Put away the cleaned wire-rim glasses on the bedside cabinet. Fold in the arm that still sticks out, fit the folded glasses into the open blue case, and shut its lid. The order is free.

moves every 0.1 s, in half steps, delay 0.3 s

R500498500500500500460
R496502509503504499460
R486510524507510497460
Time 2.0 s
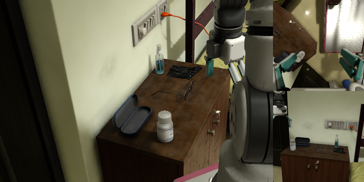C533 R545623441500600500540500409120e548488393

R474522545512518494460
R460534565517526492460
R451540578523530491460
R448542586524534490477
R445544591525536488500
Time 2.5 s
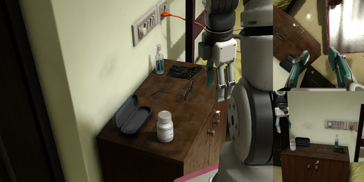C533 R541627448503600507531505405050e544490397

R444546592528536488500
R445544591528536488500
R444544592527536489500
R442544591527536489500
R446542589527534489500
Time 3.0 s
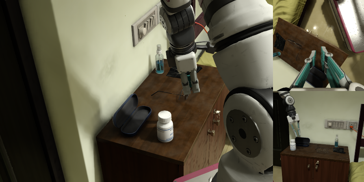C533 R527639469516596523504523403015e514505409

R446542586527534489500
R453538579524532490500
R458532565520526492500
R471520546515518493500e460588494
R485510526509510497500e476556496
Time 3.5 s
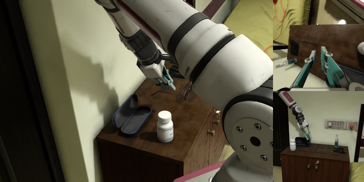C533 R511653496538585536474547416015e481535412

hold
hold
hold
R500498500500500500500
hold
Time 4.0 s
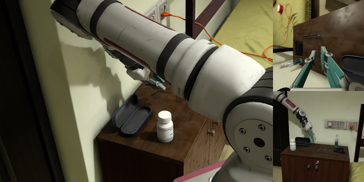C533 R505658504545580539466556424015e472555411

R503500499
R508510506
R514522512
R517534514
R518538520
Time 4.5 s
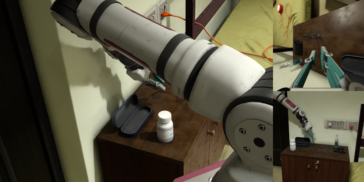C533 R505659504546580539466556424015e472555411

R517538521
R512532521
R508526517
R506516512
R504506505
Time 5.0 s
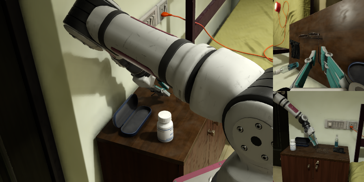C533 R509668509546580538466556424015e475564417

hold
hold
R501496498500500500485
hold
hold
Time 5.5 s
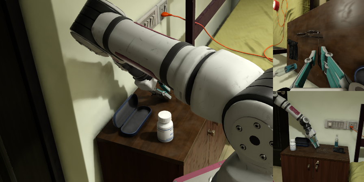C533 R510673512546580539466556424015e477569420

hold
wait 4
R503494499
R503492499
hold
hold
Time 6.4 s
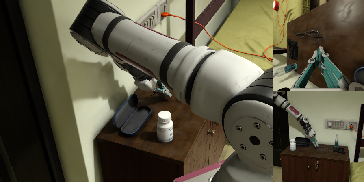C533 R510673512546580539466556424000e477569419

R500494500
R497480493504500505500
R492460483507500515500
R485440468511500527500
R479428456514500536500
R472438445519500547500
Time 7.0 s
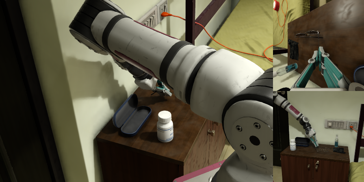C533 R510672511545580539466556424000e477566419

R469454435523502555500
R467472431524502557500
R463484431522500559500
R462494432524498560500
R463496431526498561500
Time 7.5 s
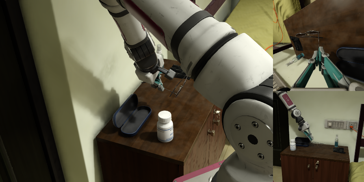C533 R503656498514584553445551434000e487533416

R463498431526500561500
R463500431525500563500
R463500431525498563500
R464500432525498559500
R472500445520500548500
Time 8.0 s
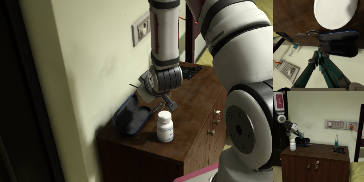C533 R493654479473565571422529444000e515526428

R482500459516500537500
R491500477510500521500
hold
hold
hold
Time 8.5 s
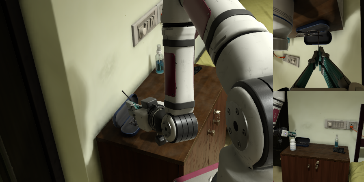C533 R485653464451533581415502447000e522550440

hold
hold
R503500499
hold
hold
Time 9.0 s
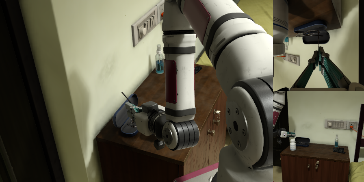C533 R484653463449528581415499447000e522553441

hold
R493502503499502502500
R488510506501506503500
R491516506
R496518502
R500516500
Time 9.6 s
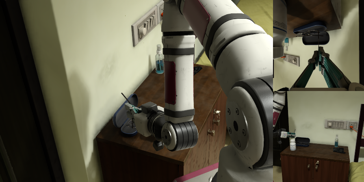C533 R483655463450528582415498448000e522554441

R500514500
hold
R502500501500500500510
R502498501
hold
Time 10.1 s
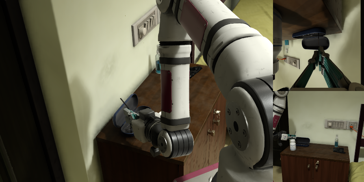C533 R482660464451527583414498449000e520560441

hold
R500494500498500499539
R501490503487492487500
R500484507476484474500
R499478509469478464500e504370462
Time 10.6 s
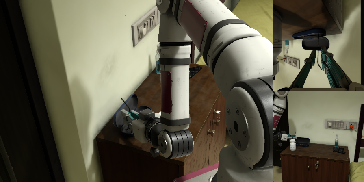C533 R482660464451527583414498449016e520560442

R499476509464476461500
R500474510462476460500
R500474510462474460500
R500476507462474460500
R503476507461476458500
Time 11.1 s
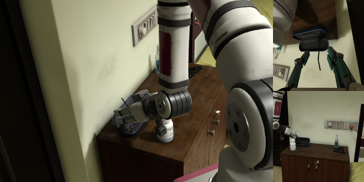C533 R481656466450559563425506435055e520535434

R503476507462476460500
R503476509464476461500
R503478509467478463500
R503480507471482468500e522522520
R502488501481490482500
